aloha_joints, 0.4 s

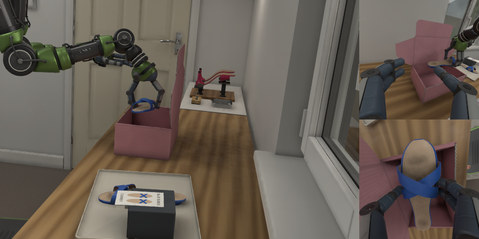R joints -19 12 96 -25 -68 -147, 604 -94 175, 11 -3 -99, -97 22 -12, 65, tips 0 -41 145, 12 41 146, -12 41 147. L joints 33 -11 105 87 -104 6, 496 212 269, 86 -51 -9, -51 -86 0, 59, tips 0 39 145, 12 -38 146, -12 -38 146. Torso joints 690. Base. Camera 657 -1600 555, 5 96 -27, 100 -2 9
[0.568, -0.200, 1.840, 1.523, -1.808, 0.113, 0.47, 0.000, 0.039, 0.145, 0.012, -0.038, 0.146, -0.012, -0.038, 0.146, -0.335, 0.213, 1.674, -0.436, -1.188, -2.566, 0.52, 0.000, -0.041, 0.145, 0.012, 0.041, 0.146, -0.012, 0.041, 0.147, 0.690, 0.000, 0.000, 0.000]

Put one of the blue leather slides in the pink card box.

[0.568, -0.201, 1.841, 1.523, -1.808, 0.113, 0.47, 0.000, 0.039, 0.145, 0.012, -0.038, 0.147, -0.012, -0.038, 0.147, -0.366, 0.254, 1.617, -0.388, -1.122, -2.636, 0.40, 0.000, -0.027, 0.143, 0.012, 0.029, 0.145, -0.012, 0.031, 0.146, 0.690, 0.000, 0.000, 0.000]
